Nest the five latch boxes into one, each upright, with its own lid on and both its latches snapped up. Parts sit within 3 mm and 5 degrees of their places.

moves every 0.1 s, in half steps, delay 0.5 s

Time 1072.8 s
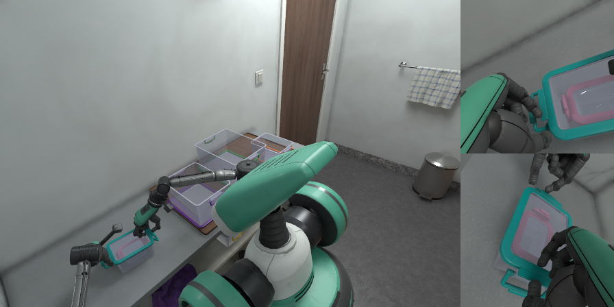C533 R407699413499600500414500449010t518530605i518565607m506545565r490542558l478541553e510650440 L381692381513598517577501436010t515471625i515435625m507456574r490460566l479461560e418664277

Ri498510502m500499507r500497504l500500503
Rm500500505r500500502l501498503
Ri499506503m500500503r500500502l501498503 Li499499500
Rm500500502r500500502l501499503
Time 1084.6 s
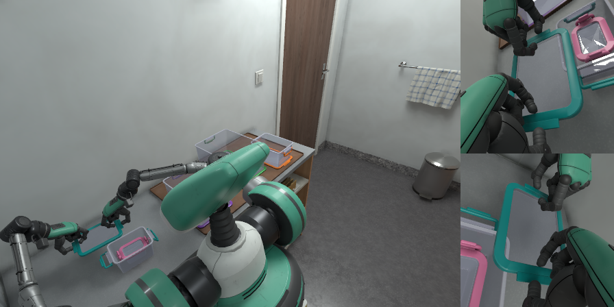C533 R378689416500600500405500470011t518529606i518566608m506545563r490542556l478542551e483642443 L348688394500600499446500416011t517471606i518435608m506455563r490457556l478458551e382663314

R501494558500490500500 L506492547500490500500
R502498571500488500500t502504499i501491495r500501499 L508498557500488500500
R500506578500488500500 L508506559501486501500
R499526568500490500500 L506526552501486501500
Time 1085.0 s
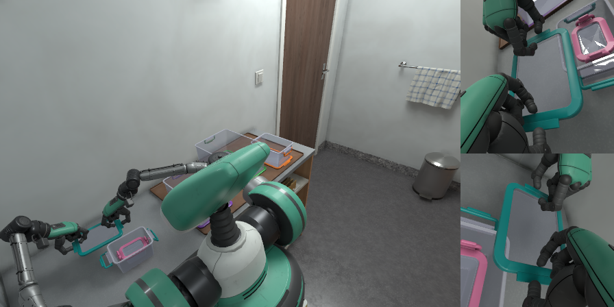C533 R378689417500600500405500469011t518529606i518566608m506545563r490542556l478542551e484642444 L348688395500600499447500415011t517471606i518435608m506455563r490457556l478458551e382663316

R499548554500492500500 L504546541501490501500
R501568535501494499500 L501568524500494500500
R503580520 L500580511500496500500
R501578510501500501500e499532496 L499578501
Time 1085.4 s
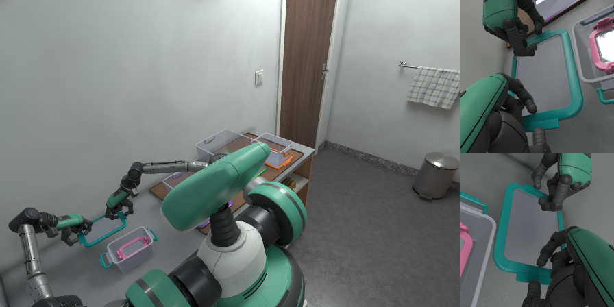C533 R378688430500600499407500462011t518529606i518566608m506545563r490542556l478542551e483645443 L350687405500600499453500412011t517471606i517435608m506455563r490457556l478458551e383662324

R501568504e500526497 L500568497
R503550503 L499550496
R503534503 L499534496
R501518501 L497516497
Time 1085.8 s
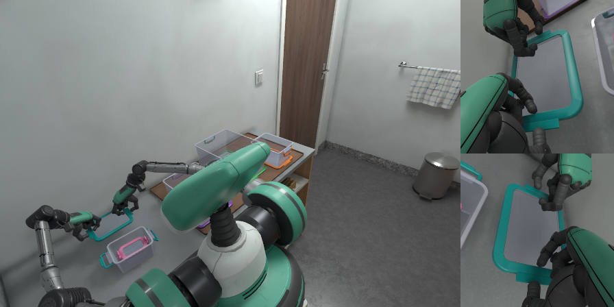C533 R378699439501600500410500457012t518528607i518566608m506545563r490543556l478542551e481652441 L351698413500600499458500409011t516471606i517435608m506455563r490457556l478458551e385667327

hold
R503500503
hold
hold
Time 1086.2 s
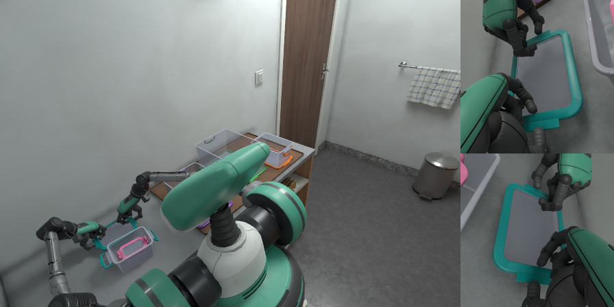C533 R378711440500600500410500456012t518528607i518566608m506545563r490543556l478542551e481656440 L351710414500600500458500409011t517471606i517435608m506455563r490457556l478458551e387671327

R501508504 L497508497
R501514504 L497514497
R503520503 L499520496
R503524503 L499522496
R503520503 L499520496
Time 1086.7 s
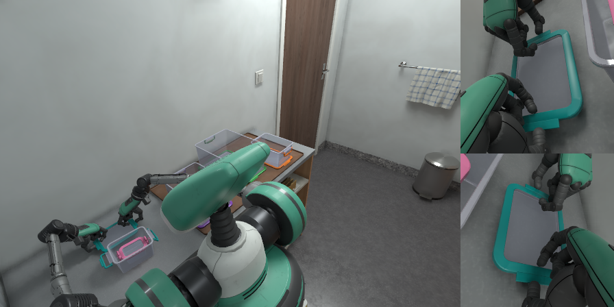C533 R378713440500600500410500456012t518528607i518566608m506545563r490543556l478542551e481657440 L351712414500600500458500409011t516471606i517435608m506455563r490457556l478458551e387671327

R501512501 L497512497
L497506497500498500500t502497500i502509495
hold
hold
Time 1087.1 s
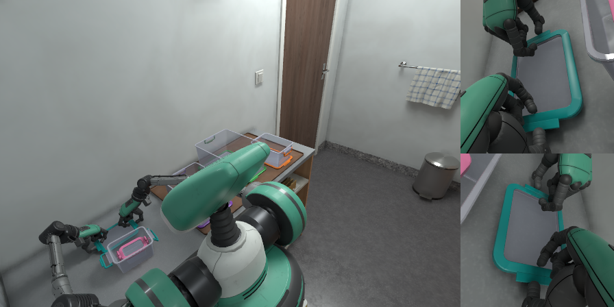C533 R378716440500600500410500456012t518528607i518566608m506545563r490543556l478542551e480659439 L351715414500600500458500409011t516471606i517434608m506455563r490457556l478458551e387673327

Rt501502500i500495498 Lt501498500i500505498
Rt500500501i500500501 Lt500499500i499500501
Rt500499500i500501500 Lt499501500i499499500
R500506503t500498500i500502500 Lt500502500i500498500
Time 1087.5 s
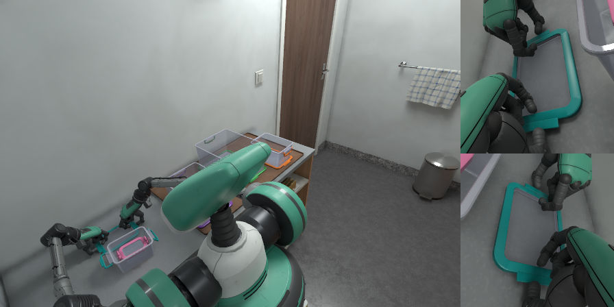C533 R378717440500600500410500456012t518528606i518565608m506545563r490543556l478542551e480659439 L351716414500600500458500409012t516471606i518435607m506455563r490457556l478458551e388673327

Rt500497500i500503500 Lt500503501i500497500
Rt500496500i500503500 Lt500504500i500497500
Rt499495500i499507501m500499504r500499504l500499503 Lt500506500i499493501m500501504r500502504l501502502
Rt499496500i498507501m500499507 Li498493501m500502507r500501503l501502503
Ri498507501m500498507r500498507l501498506 Li498493501m500502508r500502507l500502506
Ri498506501m500500506r500499504l500499503 Lt501501500i499495501m500500506r500500504l500501505
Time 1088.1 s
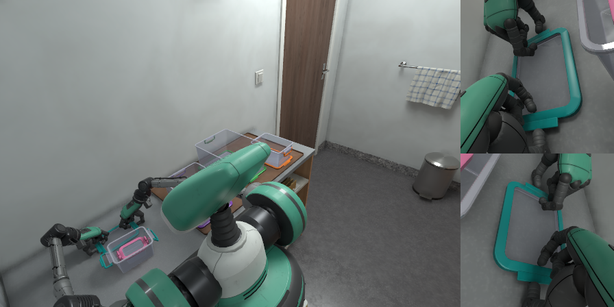C533 R378718440500600500410500457014t518526606i518567607m506545563r490543556l478542551e480659439 L351716413500600500459500409014t516473606i518433607m506455563r490457556l478458551e388673327

R499500499m500500505 L500500500m500499505r500500504
R499492499r500500502l500500502 L500496500r500500502
R500480500 L500488500i499498501r500500502l501500502
R500466500i500499501r500500502 L500480500
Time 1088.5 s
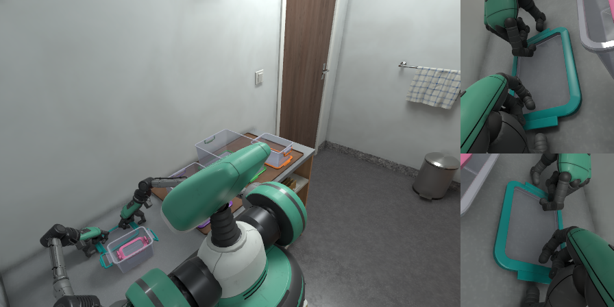C533 R378718440500600500410500457021t517521607i517572607m506543569r490541560l478540554e480659439 L351716413500600500459500409022t516479606i517427607m506457569r490458560l479460554e388673327

R500458500i501497500r500500502l500500502 L501474501i500502500r500500502
R501456499i501496500 L501472501i501503500r500501501
R501460499 L500476500
R500470500r500500501l501500501 L500482500i500502500r500501501
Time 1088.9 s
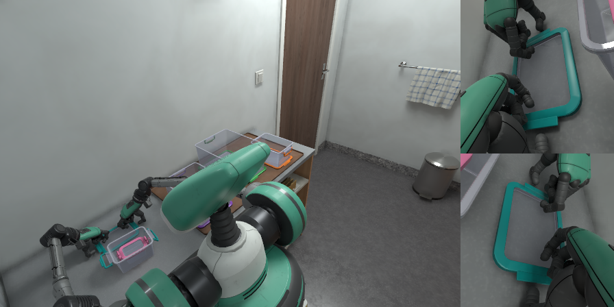C533 R378716440500600500410500457024t517521607i516577608m506543574r490541563l478540557e481659439 L350716413500600500459500409024t517479606i516424608m506456574r490459564l479461558e387673327

R500482500 L500488500
hold
hold
hold
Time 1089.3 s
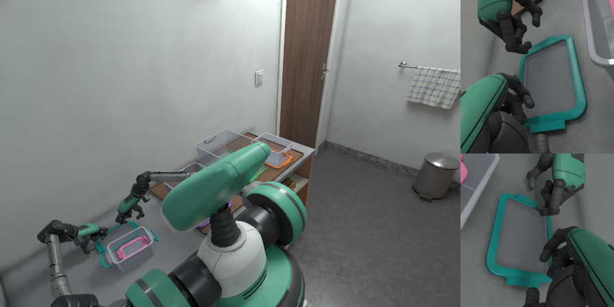C533 R378707440500600500410500457022t517521607i517573608m506543574r490541565l478540559e481655441 L350710413500600500459500409023t517479606i517426608m506456574r490459566l479461559e387671327

B500496500
B500484500
B500468499
B499457499
